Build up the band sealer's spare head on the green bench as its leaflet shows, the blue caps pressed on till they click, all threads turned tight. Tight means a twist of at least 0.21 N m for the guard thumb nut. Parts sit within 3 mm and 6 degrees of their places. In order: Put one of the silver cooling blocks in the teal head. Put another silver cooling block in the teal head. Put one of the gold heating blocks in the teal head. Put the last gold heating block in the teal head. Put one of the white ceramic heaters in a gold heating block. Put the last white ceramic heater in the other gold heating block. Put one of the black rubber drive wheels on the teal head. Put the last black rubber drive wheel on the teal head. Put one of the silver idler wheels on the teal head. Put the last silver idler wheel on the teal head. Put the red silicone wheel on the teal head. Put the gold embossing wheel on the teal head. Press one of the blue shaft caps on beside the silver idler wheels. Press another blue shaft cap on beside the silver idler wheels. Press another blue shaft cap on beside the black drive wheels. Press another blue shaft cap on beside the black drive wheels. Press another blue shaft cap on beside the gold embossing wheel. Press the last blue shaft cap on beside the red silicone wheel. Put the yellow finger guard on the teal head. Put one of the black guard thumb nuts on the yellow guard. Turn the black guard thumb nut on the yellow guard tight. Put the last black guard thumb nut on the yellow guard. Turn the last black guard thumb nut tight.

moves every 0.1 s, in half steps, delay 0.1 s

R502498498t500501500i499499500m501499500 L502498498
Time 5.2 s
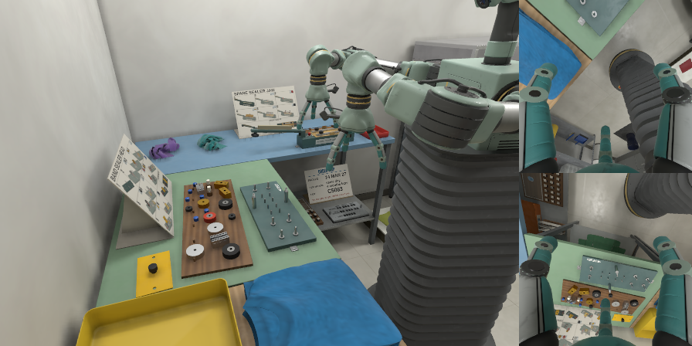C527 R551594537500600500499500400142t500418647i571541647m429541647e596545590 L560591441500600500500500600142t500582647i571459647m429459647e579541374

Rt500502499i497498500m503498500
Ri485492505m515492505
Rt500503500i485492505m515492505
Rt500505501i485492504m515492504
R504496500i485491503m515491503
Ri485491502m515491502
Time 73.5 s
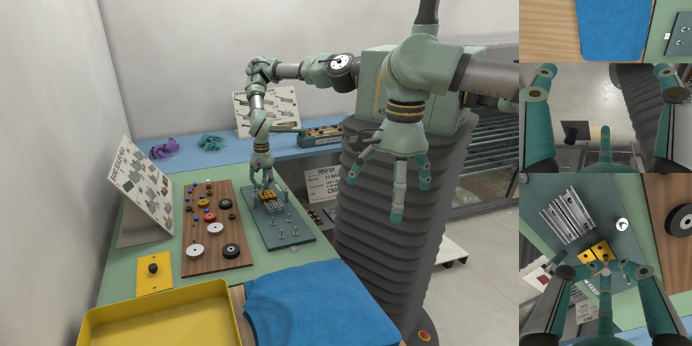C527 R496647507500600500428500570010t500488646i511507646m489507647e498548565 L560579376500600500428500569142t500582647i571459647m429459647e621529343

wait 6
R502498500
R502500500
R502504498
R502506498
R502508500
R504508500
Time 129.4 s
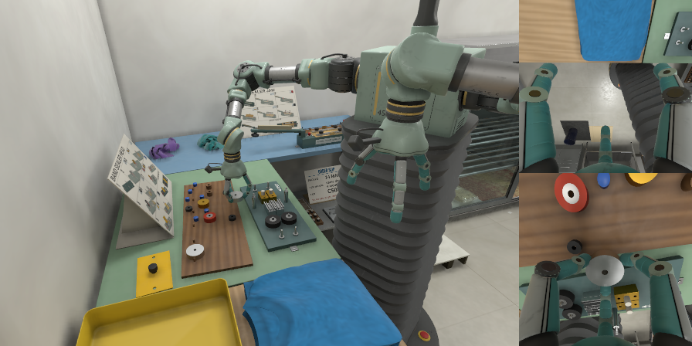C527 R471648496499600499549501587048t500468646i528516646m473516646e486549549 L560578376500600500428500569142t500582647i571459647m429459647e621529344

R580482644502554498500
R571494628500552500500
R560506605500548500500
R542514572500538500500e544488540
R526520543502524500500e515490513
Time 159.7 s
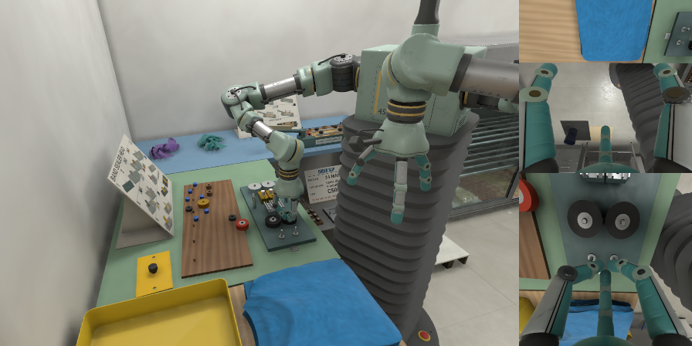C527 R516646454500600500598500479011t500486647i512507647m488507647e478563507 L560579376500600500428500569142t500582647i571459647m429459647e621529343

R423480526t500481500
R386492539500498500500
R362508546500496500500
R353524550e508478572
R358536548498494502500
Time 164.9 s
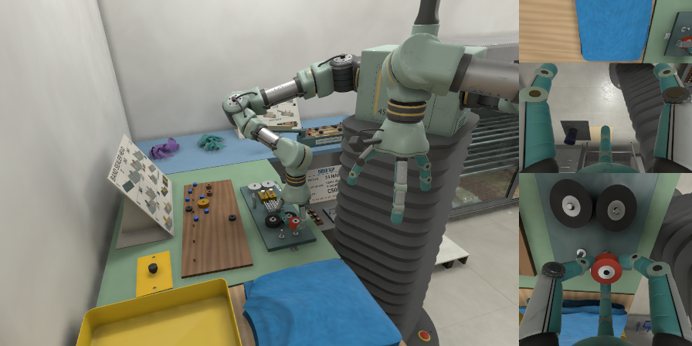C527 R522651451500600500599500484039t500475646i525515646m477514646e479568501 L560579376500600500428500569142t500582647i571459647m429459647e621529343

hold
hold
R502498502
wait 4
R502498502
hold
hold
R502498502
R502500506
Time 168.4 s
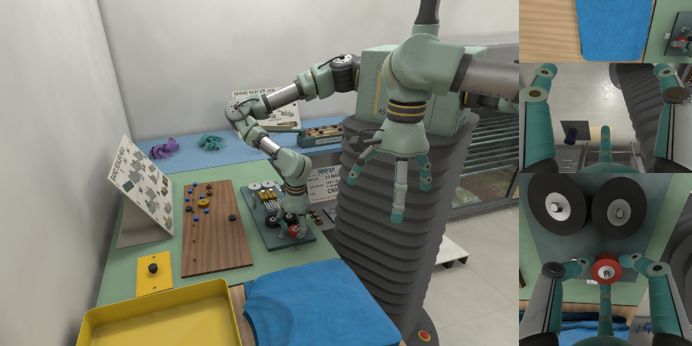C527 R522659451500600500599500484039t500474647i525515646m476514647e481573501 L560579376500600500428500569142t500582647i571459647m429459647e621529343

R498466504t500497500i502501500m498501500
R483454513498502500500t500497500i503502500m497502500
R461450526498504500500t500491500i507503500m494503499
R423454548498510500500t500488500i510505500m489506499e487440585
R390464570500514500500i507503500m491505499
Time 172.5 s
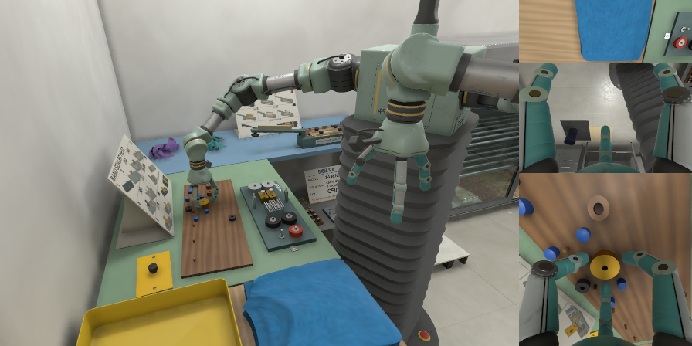C527 R436660503500600500572500430058t500464647i532518647m467519646e483560538 L560579376500600500428500569142t500582647i571459647m429459647e622529343

R502504500t500505500m504498500
Rt500505500i496498500m504498500
R504498500t500505500i496497500m504498500
Rt500505500i496497500m504498500
Rt500505500i496497500m504498500
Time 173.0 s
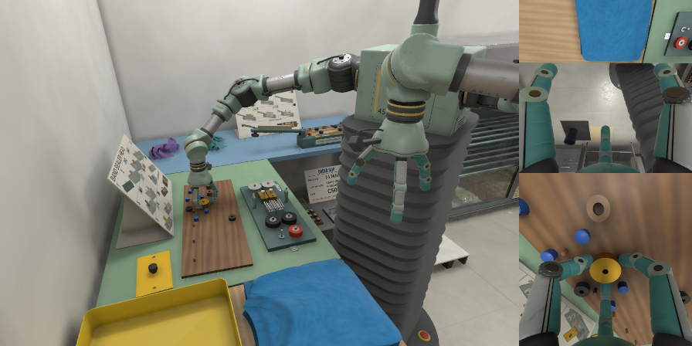C527 R435662503499600500571500430045t500471647i527516647m473516646e483561537 L560579376500600500428500569142t500582647i571459647m429459647e622529343

Rt500500499i496498500m504498500
Rt500503499i497498499m503498499
Rt500508497i492495497m508495497
Rt500513496i487493494m512493495
Rt500513495i486492494m513492494
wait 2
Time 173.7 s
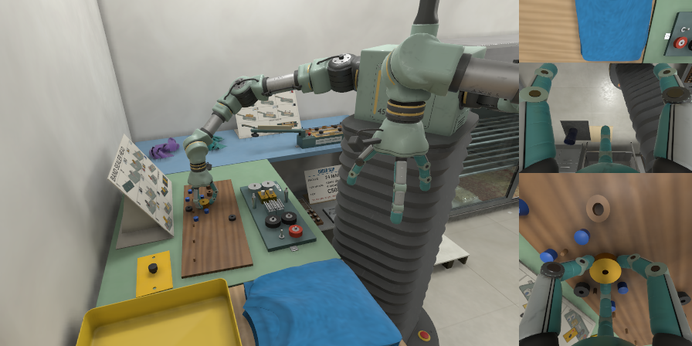C527 R435662503499600500571501430038t500473646i523514646m476514646e483561537 L560579376500600500428500569142t500582647i571459647m429459647e622529343

R508484498t500511496
R516472491500498500500
R537460474
R562454456500494500500
R585454441500488500500
R598456430500480500500e498472508
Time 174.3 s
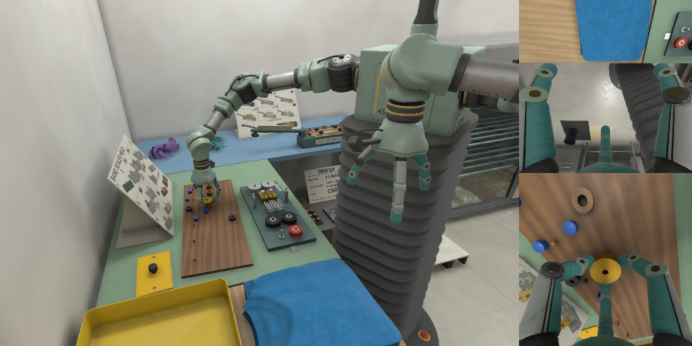C527 R441657499500600500573500432038t500473646i523514646m476514646e483558540 L559579376500600500428500569142t500582647i571459647m429459647e622529343

R604462426500470500500i488491494
R606466424500464500500
R606470424500460498500
R606472424500460498500
R608474424500458498500
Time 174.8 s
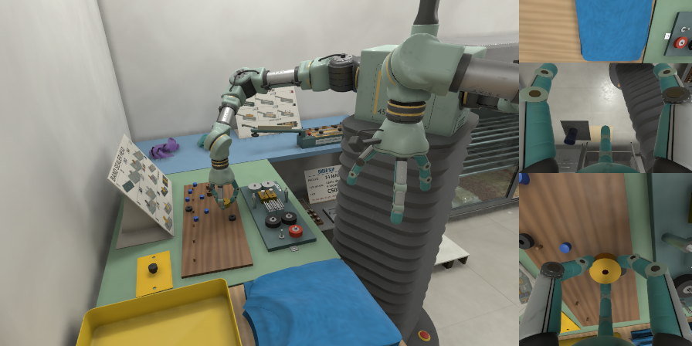C527 R461651484499600500586501449038t500473646i523514646m476514646e483554541 L560579376500600500428500569142t500582647i571459647m429459647e622529343

R608476424500458500500
R608478424500458500500
R608480422500458500500e478502429
R608482422500460500500
R608484422500460498500
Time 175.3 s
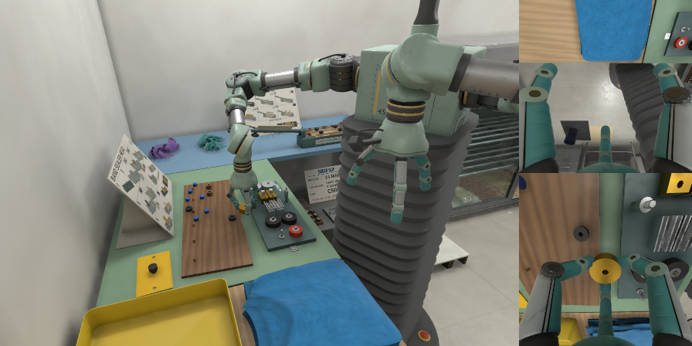C527 R480647470499600500596501472038t500473646i523514646m476514646e480555532 L560579376500600500428500569142t500582647i571459647m429459647e622529343

R608488424498458498500
R608492424498460498500i488490495m512491495
R604500428500462500500
R594506435500468500500
R571514450500478500500e501522412
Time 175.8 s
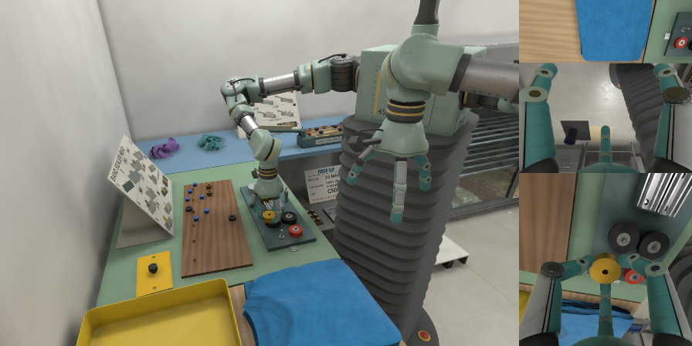C527 R503646454500600500600500502038t500473646i523514646m476514646e477558514 L560579376500600500428500569142t500582647i571459647m429459647e621529343

R548518469500486500500
R527518484
R512514495
R506508500
R502504502
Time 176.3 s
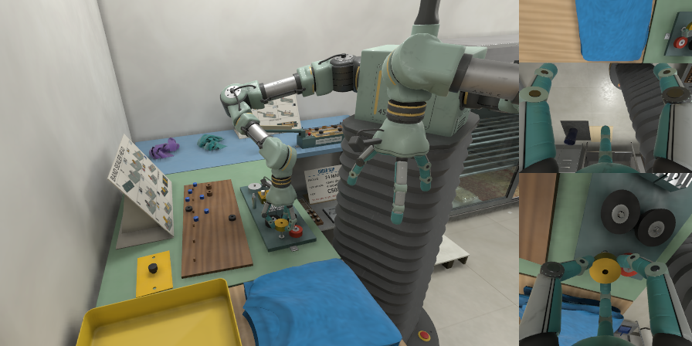C527 R510650448500600500599500511038t500473647i523514646m476514646e477561503 L560579375500600500428500569142t500582647i571459647m429459647e621529343

hold
R502500500
R502498500
hold
hold
hold
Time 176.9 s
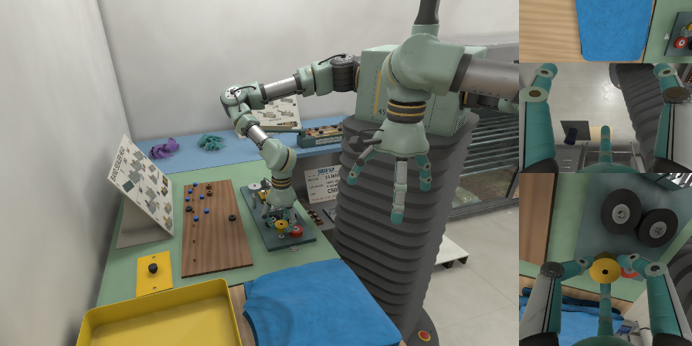C527 R510651448500600500599500511038t500473647i523513646m476514646e478562503 L560579376500600500428500569142t500582647i571459647m429459647e621529343

hold
R502496502i488489494
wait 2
R502498502
R502502502
R502506502
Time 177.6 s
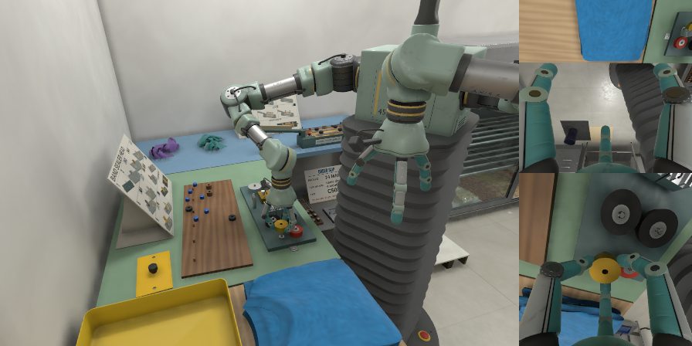C527 R510651448500600500599500511038t500473647i524513646m476514646e478562503 L560579376500600500428500569142t500582647i571459647m429459647e621529343

R502506500
R502506500
R502506500
R502508500i488490494m510491495
R502512502
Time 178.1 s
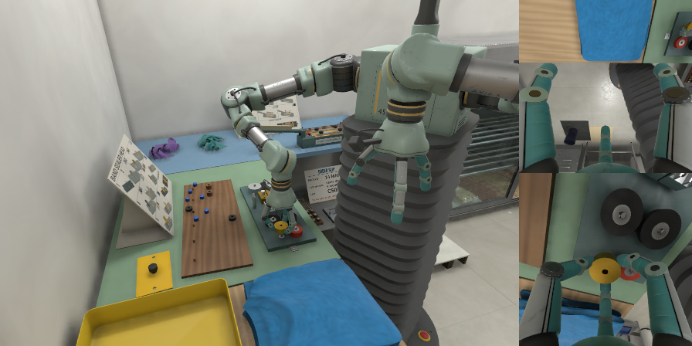C527 R510653448500600500599500510038t500473647i524513646m477514646e478563503 L560579376500600500428500569142t500582647i571459647m429459647e621529343

R502496502
hold
hold
hold
hold
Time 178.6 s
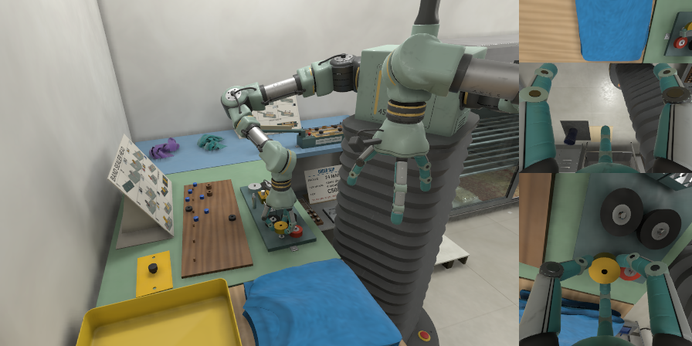C527 R510653448500600500599500511038t500472647i524512646m476513645e478563503 L560579375500600500428500569142t500582647i571459647m429459647e621529343

hold
R502494500
R502492500
R504490500500500502500
R506490498502500508500
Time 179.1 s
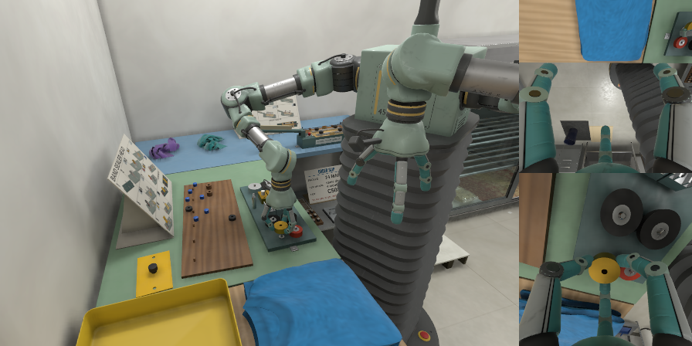C527 R510652448500600500599500510038t500472647i524512646m476513645e478563503 L560579376500600500428500569142t500582647i571459647m429459647e621529343

R508494498505500510500
R506500500
R504504500502500506500
R502506502i489492495m509491496
R504508502
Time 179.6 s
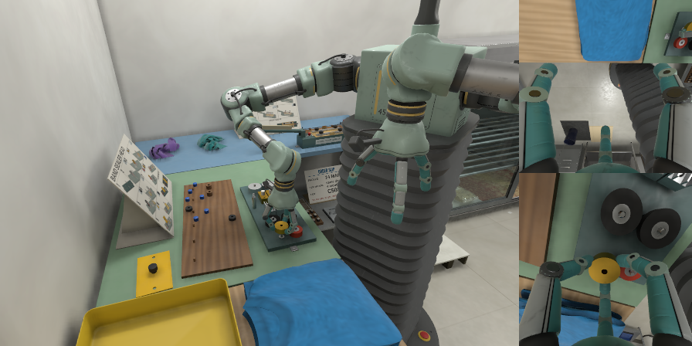C527 R511652448496600502599504511038t500472647i524512646m476513645e478563500 L560579375500600500428500569142t500582647i571459647m429459647e621529343

R502510502
R502510500
R502510500
R502510500
R502512502
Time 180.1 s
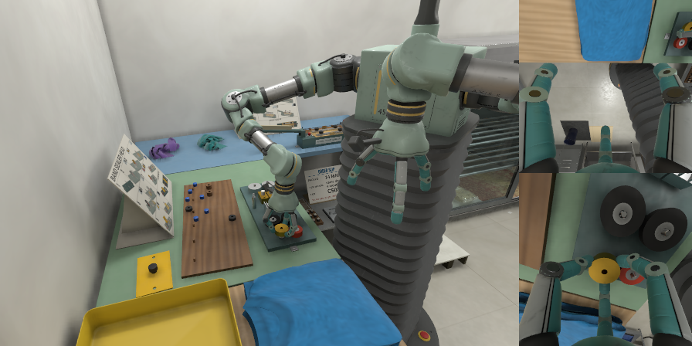C527 R511655448495600502599505511038t500472647i523513646m475513646e478565499 L560579376500600500428500569142t500582647i571459647m429459647e621529343

R502512502
R502512502
R502512500
R502512500
R502510500
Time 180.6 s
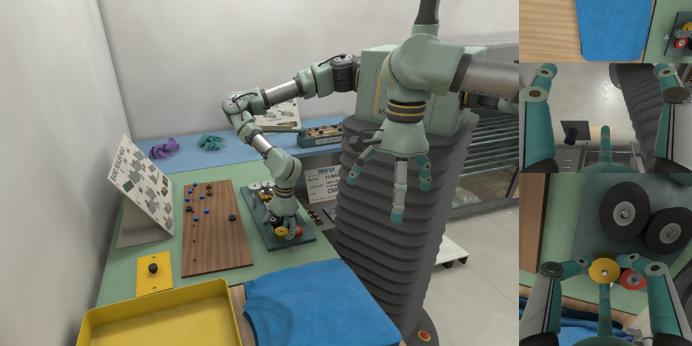C527 R511658448495600502599505511038t500472647i523513646m475513646e479567499 L560579376500600500428500569142t500582647i571459647m429459647e621529343

Ri490490495m510492496
hold
hold
R502498502t500507498i494495498m506496498
R502492502t500501500i499500500m501500500
R502480502t500499500i501501500m499501500
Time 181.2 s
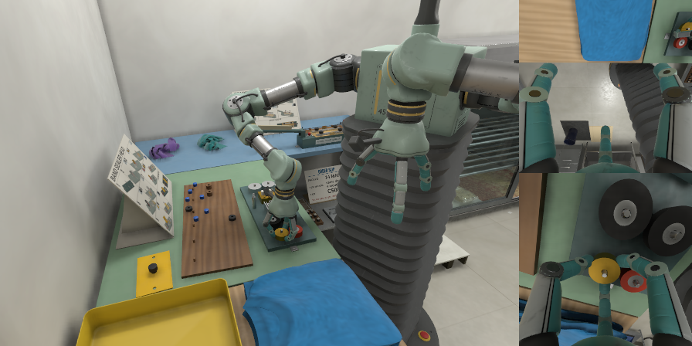C527 R511659448495600502599505511038t500472647i523512646m476512646e479568499 L560579376500600500428500569142t500582647i571459647m429459647e621529343

R500466502t500498500i502501500m498501500
R485452511498502500500t500496500i503501500m497501500
R465448524500506500500t500494500i505503500m494503500
R428454546500514500500i505503500m496503500e488452575
R396464566500524498500t500497499i504503500e494452601
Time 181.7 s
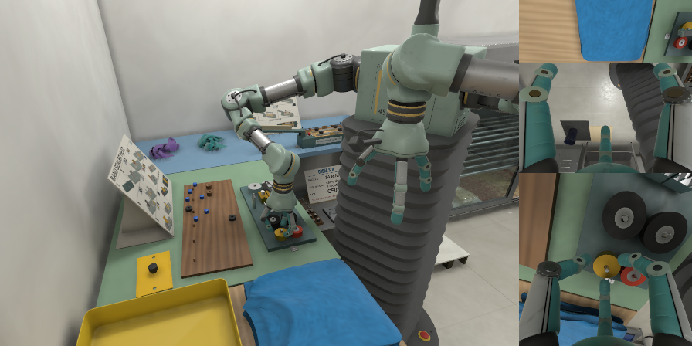C527 R509655449495600501599505510045t500468647i526514646m473514646e478564502 L560579375500600500428500569142t500582647i571459647m429459647e621529343

R367474584498536498500e501452620
R353480592498542498500e509460624
R345484597498546498500
R343488599498548498500m500501500
R343492599498548498500
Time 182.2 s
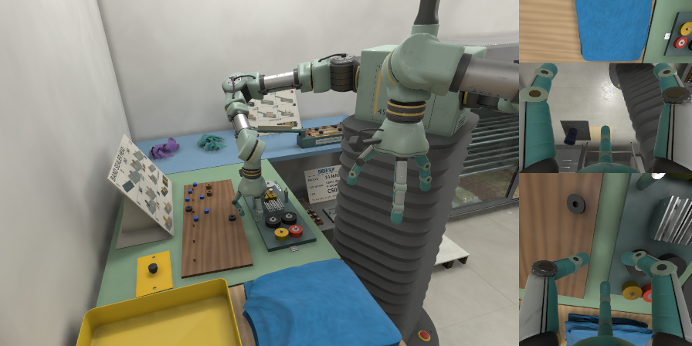C527 R487649462496600502599504490054t500464646i531517646m470517646e478555524 L560579376500600500428500569142t500582647i571459647m429459647e621529343

R345496599498550498500
R349500595498548498500
R359506588498548498500
R382520575496546500500
R411532559498542500500
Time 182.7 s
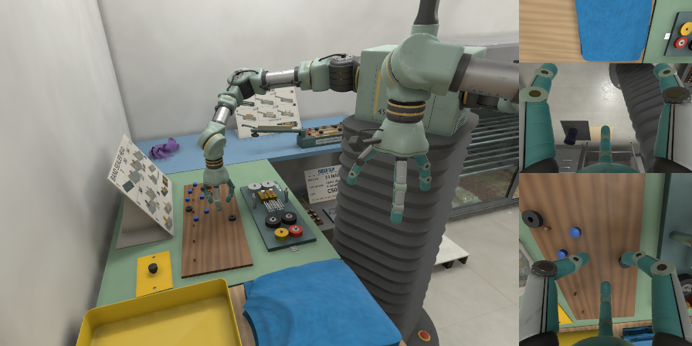C527 R455648481499600501591501458054t500464646i531517646m470518646e481554537 L560579376500600500428500569142t500582647i571459647m429459647e622529343

R446538535498532502500
R473536518500520502500
R492526506
R500518502
R502510502
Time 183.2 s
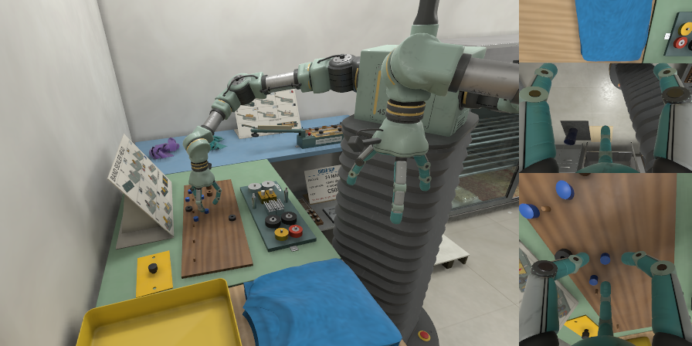C527 R440656490500600500578500438054t500464646i531517647m470518646e481558534 L560579376500600500428500569142t500582647i571459647m429459647e622529343

R502506500
hold
R504500500
R504498500
hold
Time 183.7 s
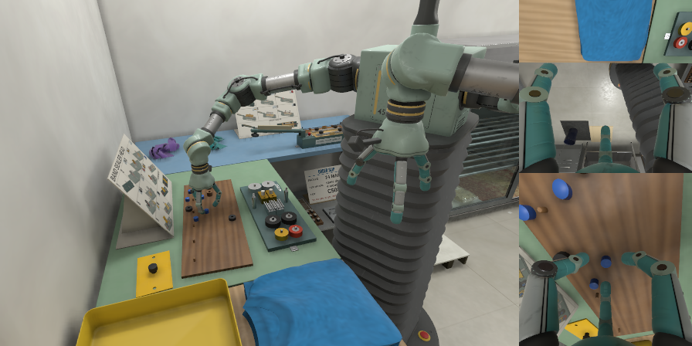C527 R440658491500600500578500437054t500464646i531517646m470518646e481559533 L560579376500600500428500569142t500582647i571459647m429459647e622529343

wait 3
R504496500
hold
hold
R504500500500502500500t500504500i496498500m503498500
R504504500
R504510500t500504500i496498500
R504510500t500504500i496498500m503498500e497508486
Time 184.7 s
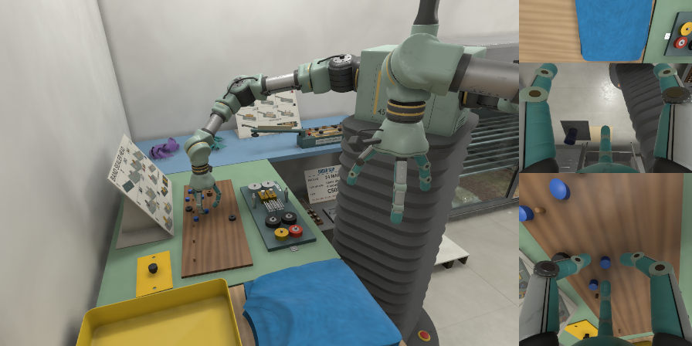C527 R440658491500600500577500437048t500468646i528516646m472516646e481560533 L560579376500600500428500569142t500582647i571459647m429459647e622529343

R504512500t500504500i496498500m503498500e497506484
R504510500t500504500i496498500
R502508500t500504500i496498500m503498500
Rt500504500i496498500m503498500
Rt500504500i496498500
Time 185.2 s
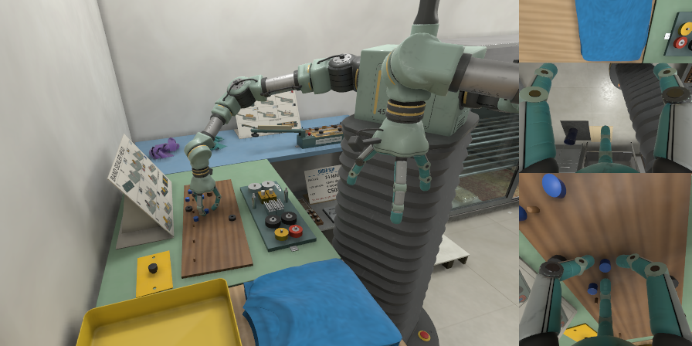C527 R440661490500600500577500437038t500473646i523513646m476514646e481561532 L560579376500600500428500569142t500582647i571459647m429459647e622529343

Rt500504500i496498500m503498500
Rt500504500i496498500m503498500
Rt500504500i496497500
Rt500504500i496497500m503498500
Rt500504500i496497500m503498500
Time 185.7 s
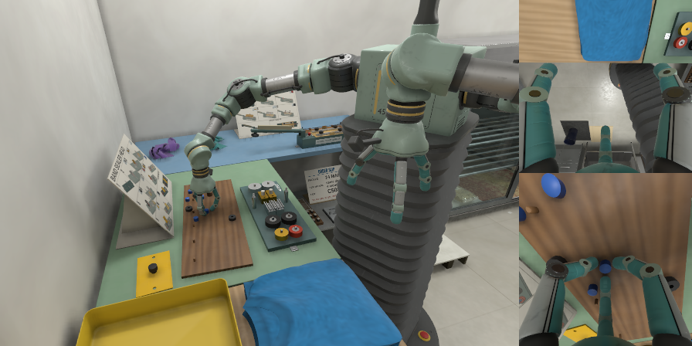C527 R440662490500600500577500437027t500479646i517510647m480512646e481561532 L560579376500600500428500569142t500582647i571459647m429459647e622529343

Rt500504500i496498500m503498500
Rt500504500i496498500m503498500
Rt500504500i495498500m503498500
Rt500502501i499500500m503498501
Rt500499500m503498500
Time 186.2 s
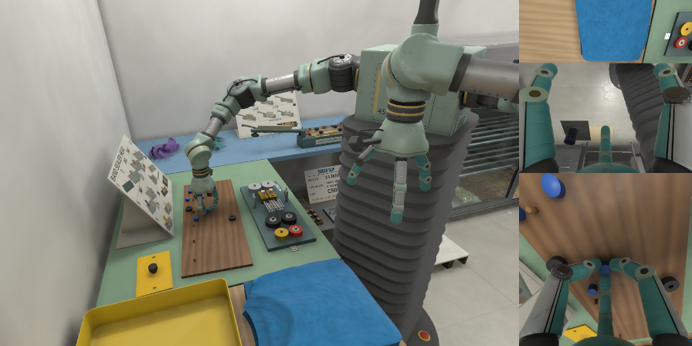C527 R440662490500600500577500437017t500484647i513508647m483509646e481561532 L560579376500600500428500569142t500582647i571459647m429459647e622529343

Rm504498500
Rm505498500
Rt500503499i497497498m502499499
Rt500507497i492495496m506497496
Rt500510496i489493494m509495494
Rt500508497
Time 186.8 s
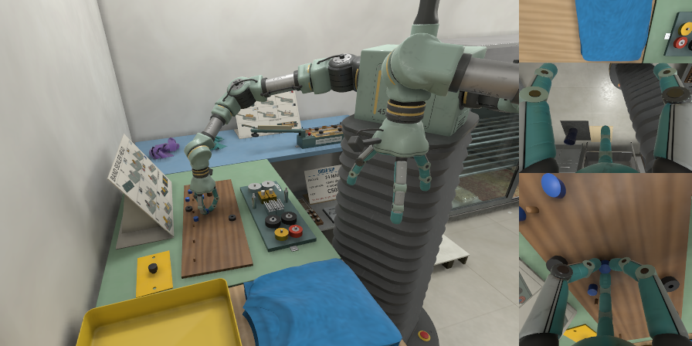C527 R440661490500600500577500437014t500484646i513507647m487507646e481561532 L560579376500600500428500569142t500582647i571459647m429459647e622529343

Ri490494495
hold
hold
hold
hold
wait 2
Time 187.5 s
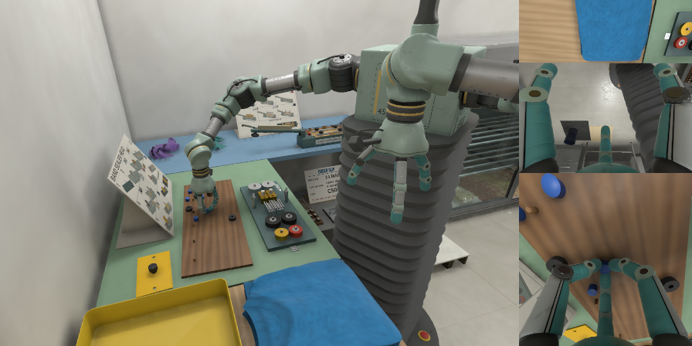C527 R440662490500600500577500437013t500485647i512507646m487507646e481561532 L560579376500600500428500569142t500582647i571459647m429459647e622529343

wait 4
Rt500508496i490495495m508496496
hold
R506488502
R510476505
R527462520500498500500
R550450537500496500500
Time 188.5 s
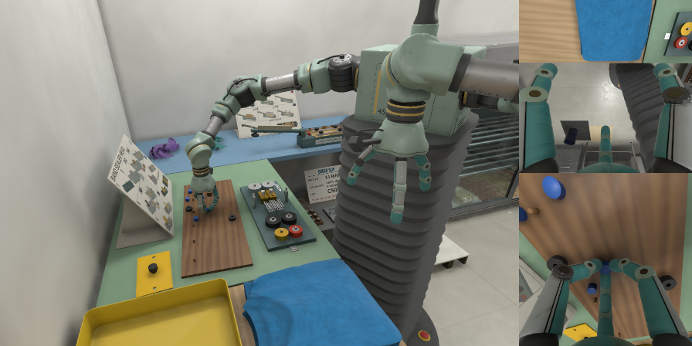C527 R441660491500600500577500437013t500485646i511508646m487507646e481560532 L559579376500600500428500569142t500582647i571459647m429459647e622529343

R573448554498492500500
R588450567498486500500
R596456573500482500500
R600460574500478498500
R602466574500476498500
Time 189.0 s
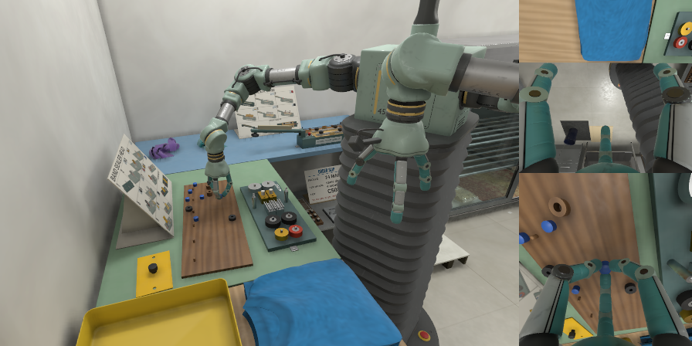C527 R455651502499600500582500443013t500485646i511508646m487507646e487553549 L560578376500600500428500569142t500582647i571459647m429459647e622529343

R602470574500476498500
R604476576500476500500
R604480576500476500500
R600490574500476500500e564474566
R594500569500476500500e555478557
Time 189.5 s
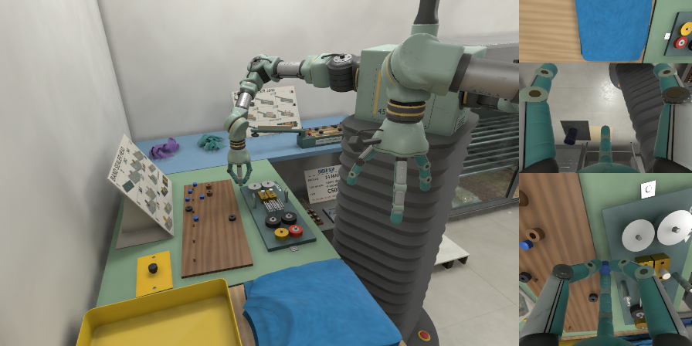C527 R475646518500600500590500457013t500485646i511508646m487507646e499546568 L560579376500600500428500569142t500582647i571459647m429459647e622529343

R575510552500482498500e538486538
R550518535500488498500e517494519
R527520518e502500504
R512516507e496504494
R506512502500498500500e494504492
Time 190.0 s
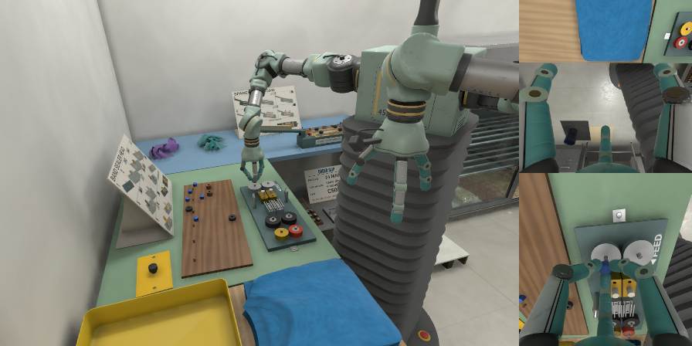C527 R486649526500600499594500467013t500485646i511508646m487507646e507543575 L560579376500600500428500569142t500582647i571459647m429459647e621529344

R504508500e494504492
Rm508497497e494502492
hold
hold
hold
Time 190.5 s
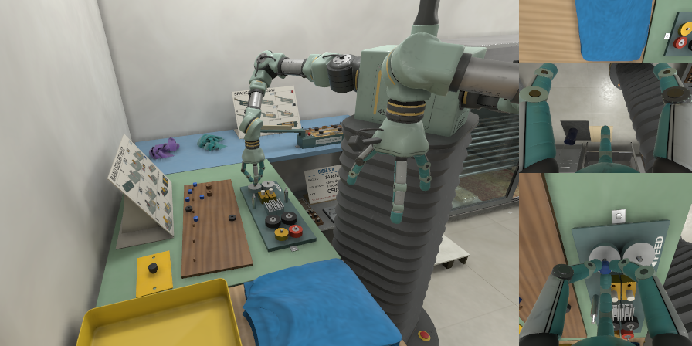C527 R487651526500600499595499467013t500486646i511508646m487508646e506544574 L560578376500600500428500569142t500582647i571459647m429459647e622529343

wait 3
R502498500
R500502502
R500504502
R502506502
R502506500
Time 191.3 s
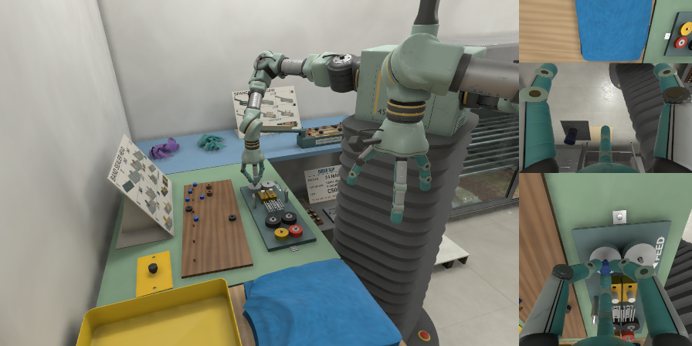C527 R487652527500600499595499467013t500486646i511508646m487508646e506544574 L560579376500600500428500569142t500582647i571459647m429459647e622529343

R502508500
R502508500t499507497m509496496
R504508500
hold
R502502500
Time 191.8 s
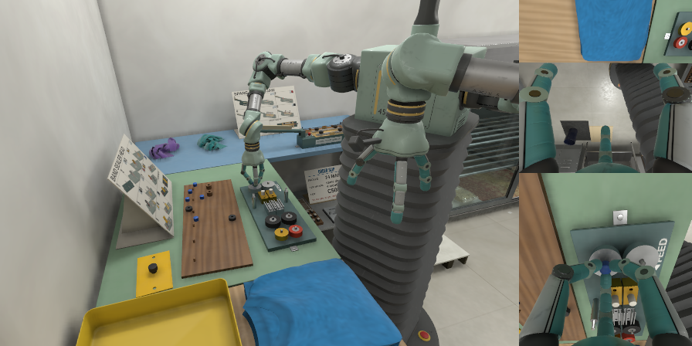C527 R487654527500600499595499467013t500486646i511508646m487508646e505544573 L560579376500600500428500569142t500582647i571459647m429459647e621529343

hold
hold
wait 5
R502500500t499509496i486492492m512493494
R502504500t499514493i480489487m518490490
R502508500t499515492i479488486m518490489
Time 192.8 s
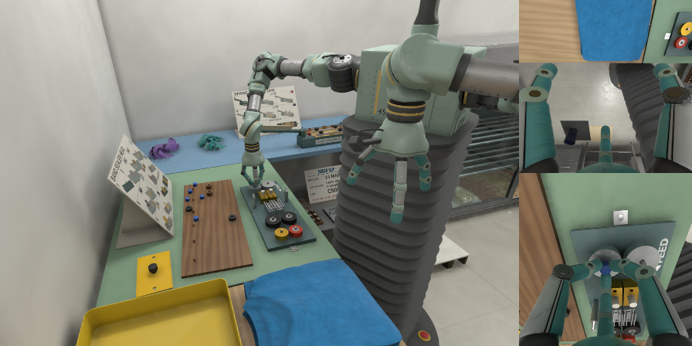C527 R487654526500600499595499467013t500486646i511508646m487508646e505545573 L560579376500600500428500569142t500582647i571459647m429459647e621529343

R502510500t499516491i478487484m520489487
R502512500t499518490i476485482m522487485
Rt499520489i474484480m524486483
Rt499520488
Rt499520488m524486483
Rt499520488
Rt499520488m524486484
Rt499520488m523486484
Rt499513493i482489489m516491491
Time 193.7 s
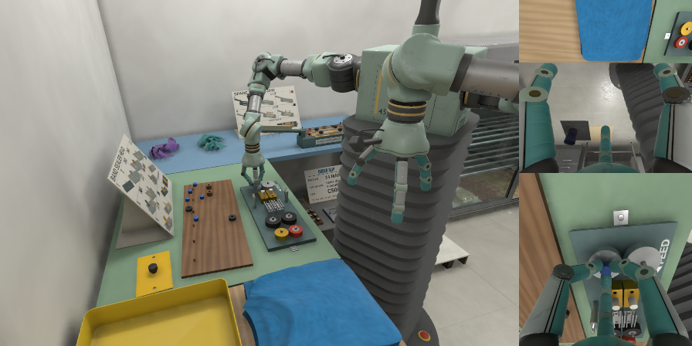C527 R487655527500600500595500467011t500487645i510509646m488508645e504545572 L560579376500600500428500569142t500582647i571459647m429459647e621529343

R500500500t500503499i495497498m504498498
R500492500t500499500i501500500m499500500
R500480500t500498500i502501500m498501500
R494470498t500497500i502501500m498501500
R472460494500502502500t500494500i505502500m496502500
R441458489500510502500t500490500i510504499m492504500
R401466484500528500500t500491501i509503500
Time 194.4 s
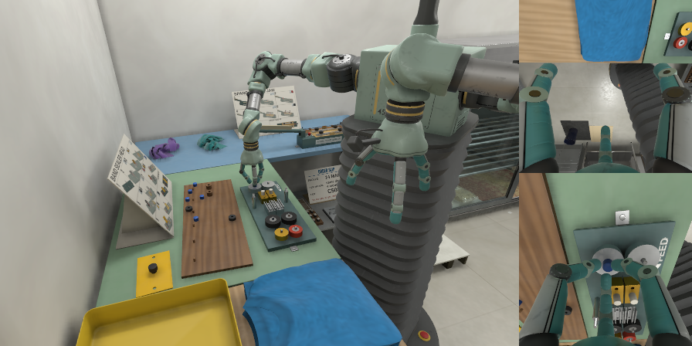C527 R485652526500600499594500467019t500483646i514511646m485510646e505544573 L559579376500600500428500569142t500582647i571459647m429459647e621529343

R367476478500546500500m494503500
R342488471500560500500t500497501m497501501
R332498469500570500500
R332508469500574502500e420534398
R342518471500576502500t500499500
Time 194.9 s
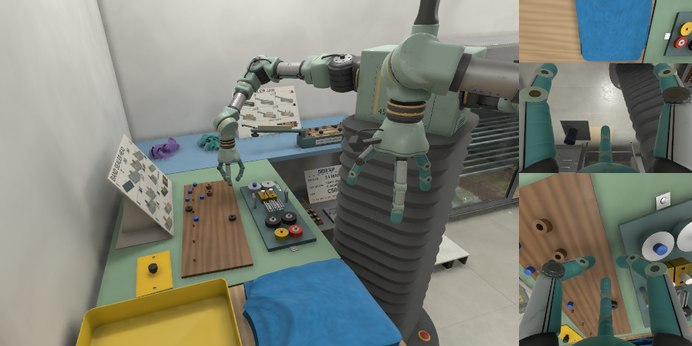C527 R459648522500600500581499441037t500474647i523514646m477514647e497547565 L559579376500600500428500569142t500582647i571459647m429459647e621529343

R364524476502576502500
R393530482502570502500
R433532490502554502500
R464530496500536502500
R486522499
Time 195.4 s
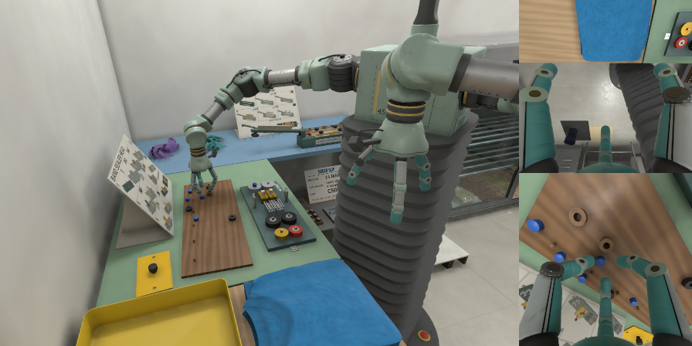C527 R435653518501600500546500411037t500473647i523514646m477513647e485555545 L559579376500600500428500569142t500582647i571459647m429459647e622529343

R496514500500508502500
R500508500
R502504500
hold
hold
